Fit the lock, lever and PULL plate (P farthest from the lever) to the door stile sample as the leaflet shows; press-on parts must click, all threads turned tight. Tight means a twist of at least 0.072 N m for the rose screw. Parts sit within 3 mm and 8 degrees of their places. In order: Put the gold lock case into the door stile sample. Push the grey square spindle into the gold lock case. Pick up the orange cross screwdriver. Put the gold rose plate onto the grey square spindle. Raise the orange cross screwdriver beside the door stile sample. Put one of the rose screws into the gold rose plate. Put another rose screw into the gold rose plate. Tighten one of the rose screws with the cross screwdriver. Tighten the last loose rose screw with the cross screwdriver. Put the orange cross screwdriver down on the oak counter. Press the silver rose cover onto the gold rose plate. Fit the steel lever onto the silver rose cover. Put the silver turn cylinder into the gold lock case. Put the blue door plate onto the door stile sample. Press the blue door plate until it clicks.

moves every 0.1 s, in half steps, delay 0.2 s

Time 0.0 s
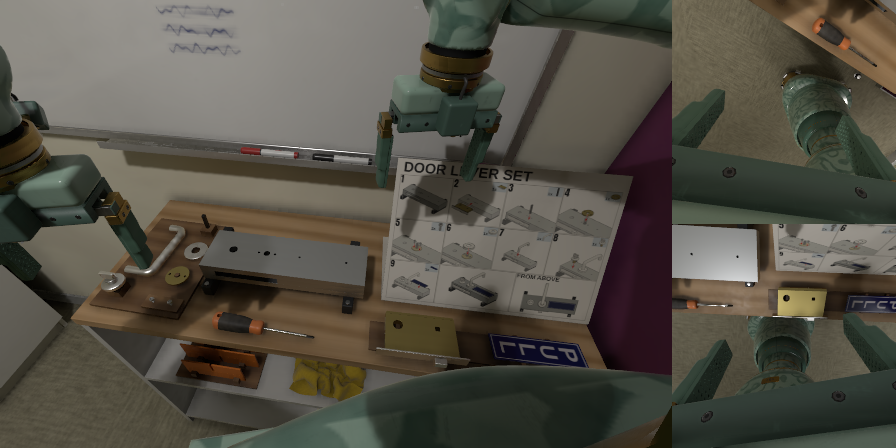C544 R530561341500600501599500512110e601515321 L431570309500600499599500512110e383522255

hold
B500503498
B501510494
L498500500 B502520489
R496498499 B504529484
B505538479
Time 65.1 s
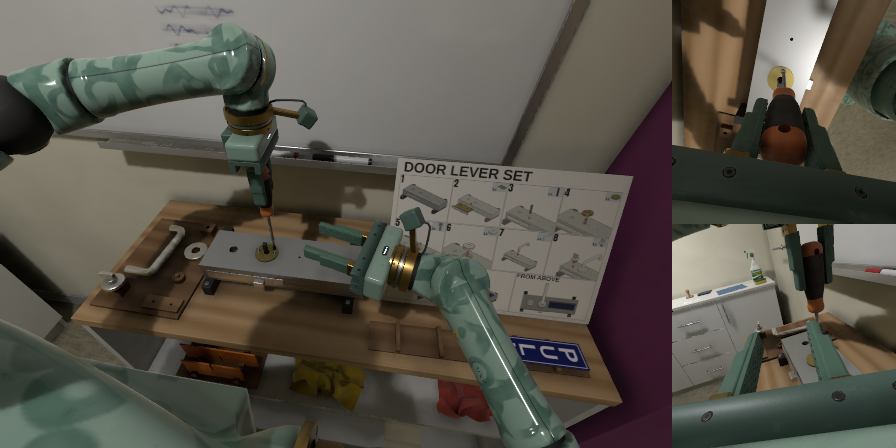C544 R492590341409500541541498591043e563609251 L469587363500600499478499403033e400541345

L499498496500622498500e508546502
L499500496500622500500
L498500498500622500500e509530498
L498500498500622500500e500512498
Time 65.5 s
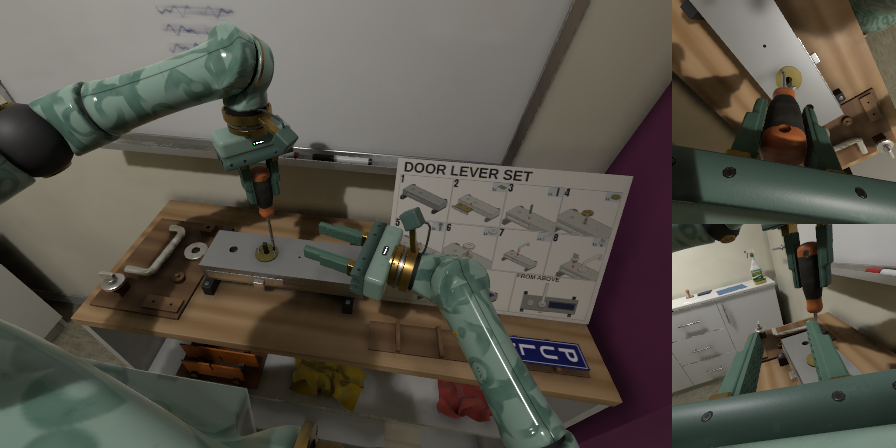C544 R492590341409500541541498591043e563609251 L469587362500600499410500457033e401550345

L497498497500622500500e498504500
L496500499500622500500e496500501
L498498500500614498500e494498501
L498498500500574498500
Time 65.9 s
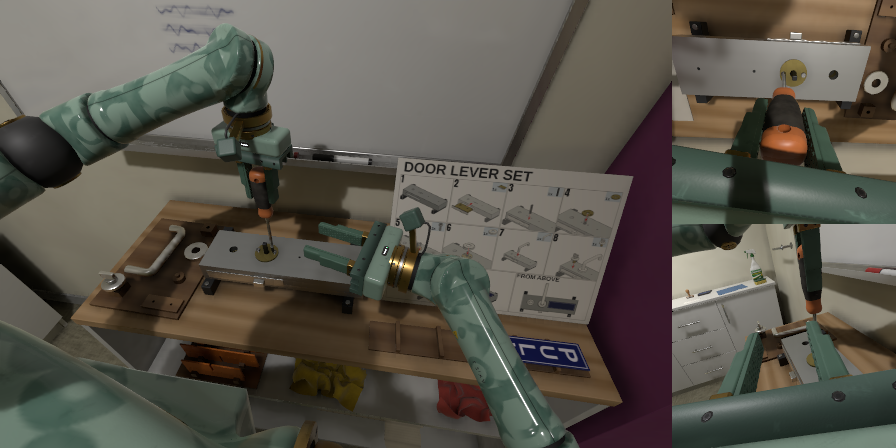C544 R492590341409500541541498591043e562609251 L469587362499600499410500543033e403554345

hold
L500500498500504500500
L500498500
L498496500500492500500
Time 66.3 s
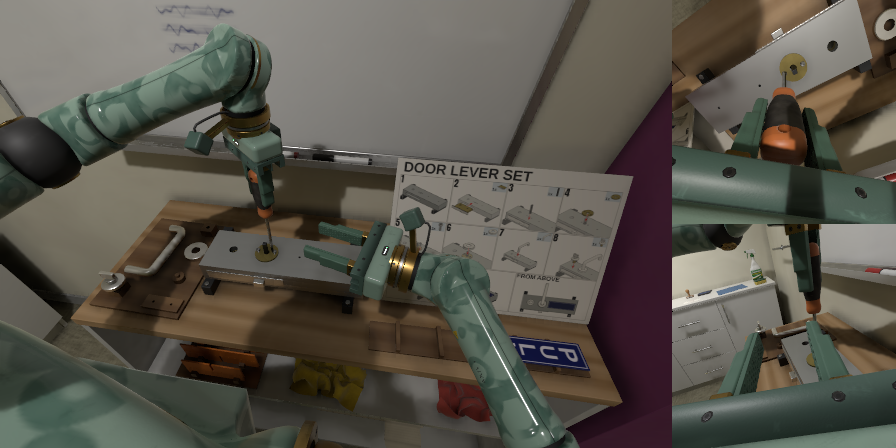C544 R492590341409500541541498591043e562609251 L468587362500600499437500578033e402555345

L498492500500452500500
L498488500500410502500
L500490502500390502500
L502494502500384500500
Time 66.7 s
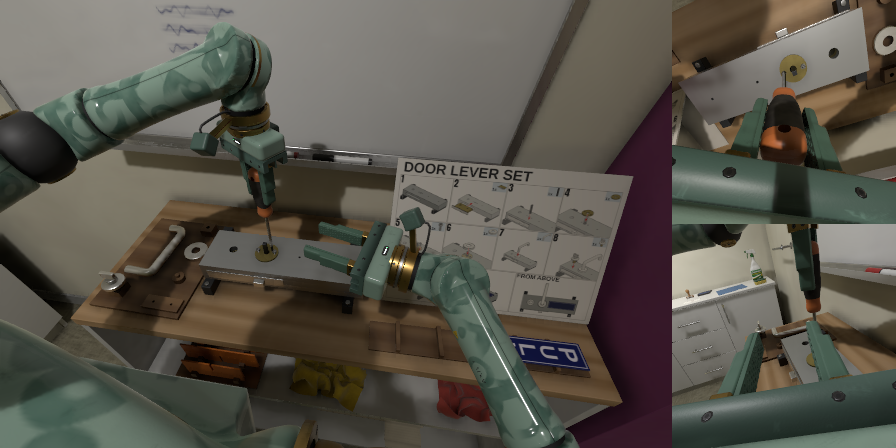C544 R492590341409500541541498591043e562609251 L468587362500600499421500561033e402553345

L501498504500384500500
L499498504500386500500
L502498502500386500500
L502498500500384502500
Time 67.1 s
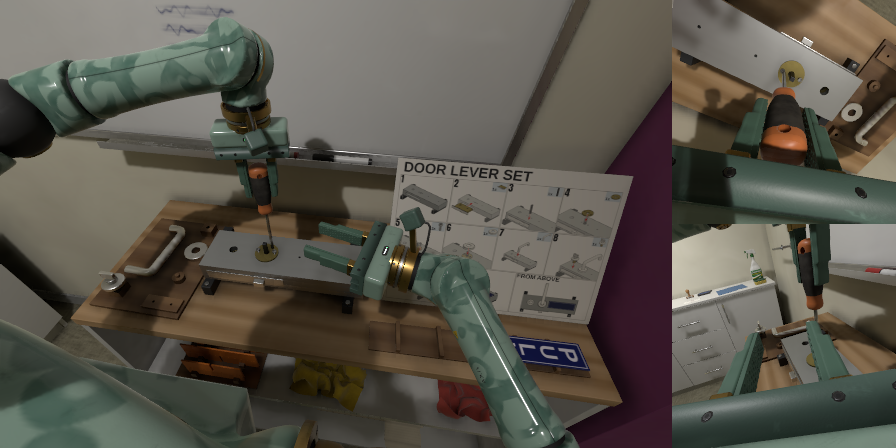C544 R492590341409500541541498591043e562609251 L468586363500600499402499481033e400542345

L500498500500386502500
L500496500500384502500
L498496498500386500500
L500498498502386500500
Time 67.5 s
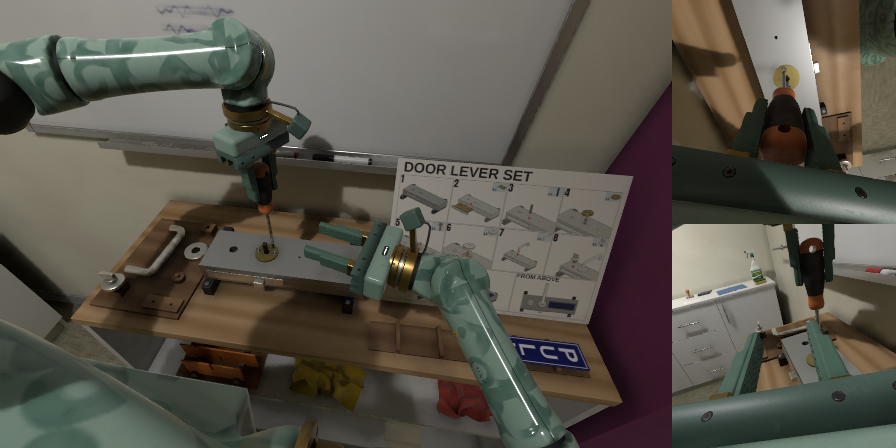C544 R492590341409500541541498591043e562609251 L469586363500600498450498414033e400534343

L500498498500384502500
L500498498500384502500
L500498498500384500500
L500498498500386500500
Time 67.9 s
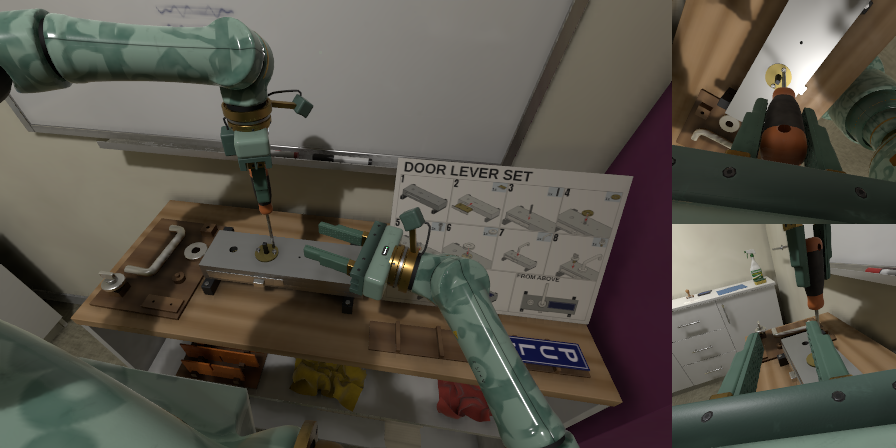C544 R492590341409500541541498591043e562609251 L469586363500600498531498405033e401526341

L498496500500384500500e507474487
L500496500500384502500e504488493
L500498498500384502500e502498498
L500498498500386502500e498504502
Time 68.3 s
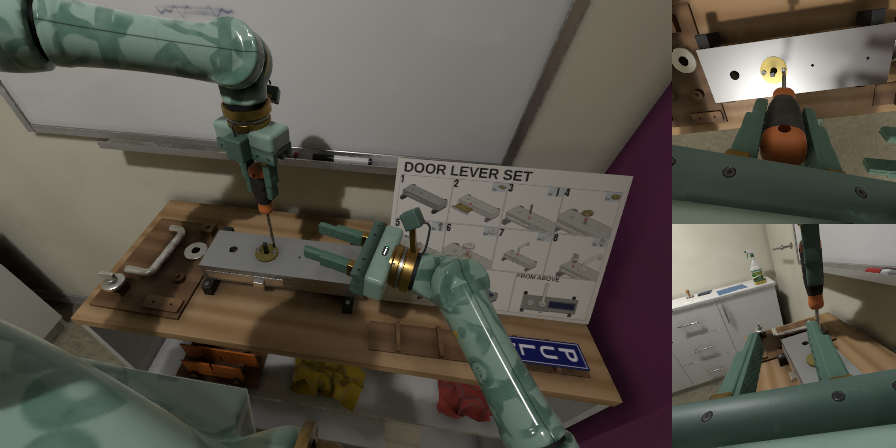C544 R492590341409500541541498591043e562609251 L469586363500600499592499461033e402519337

L500500498502386500500e499506504
L500500500502386500500
L500498500500384500500
L500496500500392500500
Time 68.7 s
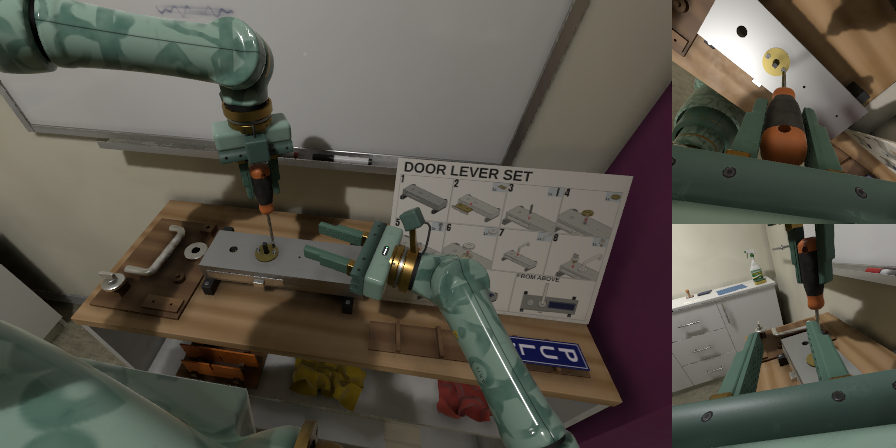C544 R492590341409500541541498591043e562609251 L469586363500600499590501543033e403519337

L500498500500432500500
L500498500500474500500
hold
hold
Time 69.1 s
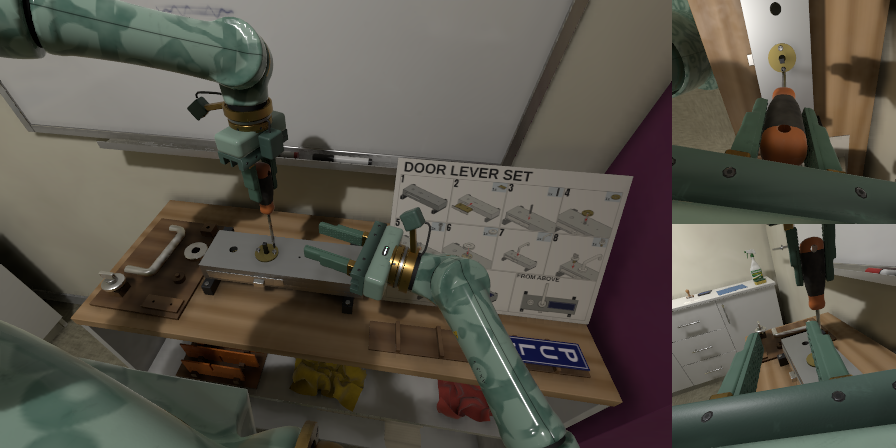C544 R492590341409500541541498591043e563609251 L469586363500600499548501588033e405514334

L499510496
L497520495500510500500
L497518497500550500500
L498506498500594498500
